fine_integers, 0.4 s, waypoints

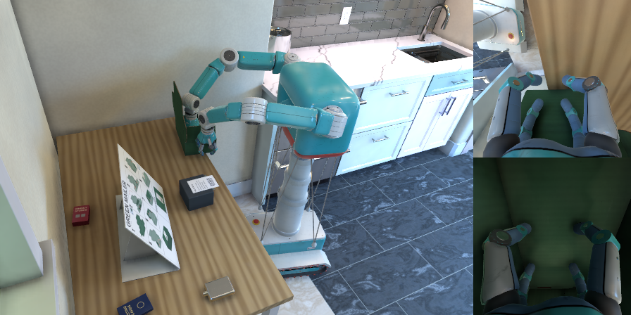R 558 -155 815, 0 1 -100, -79 62 0, 87, tips 0 -49 123, 50 0 123, 0 51 123, -52 0 123. L 499 -4 851, 1 -17 -99, 63 77 -12, 46, tips 0 29 123, 29 0 123, 0 -30 123, -30 0 123. Base. Camera 671 1332 1870, -19 -77 -62, -98 18 7
55773,-15543,81478,-13741,28198,104,8685,0,-4934,12301,4971,0,12252,0,5091,12299,-5248,0,12325,49936,-371,85089,10196,28948,-2366,4604,0,2947,12325,2938,0,12320,0,-2997,12298,-2965,0,12299,0,0,0

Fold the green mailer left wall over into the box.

55818,-15988,80596,-13705,27867,1265,5495,0,-4034,12290,4058,0,12332,0,3752,12305,-3849,0,12317,50416,-1241,88015,9349,27888,-5193,4611,0,2952,12323,3013,0,12335,0,-2950,12358,-2885,0,12324,-66,-3,6
